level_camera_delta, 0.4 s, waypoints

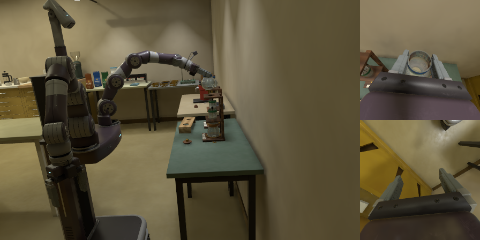R -411 454 776, 0 100 0, 56 0 83, 94. L 166 183 1647, 88 46 -12, -13 -1 -99, 56. Base. Camera 1303, -2 27 96, 100 8 0

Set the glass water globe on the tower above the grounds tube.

R500500500500500500500 L514529483500500500491 B500500500
